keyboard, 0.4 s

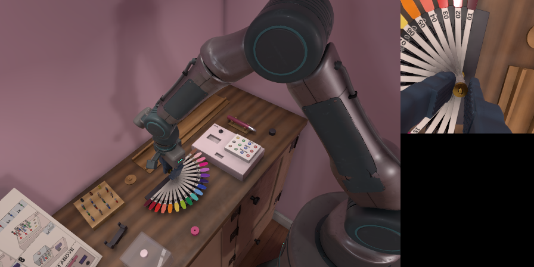R -142 703 507, -9 99 9, -69 -13 71, 17. Camera 768, -4 73 69, 100 6 0

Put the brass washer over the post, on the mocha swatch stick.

> z5
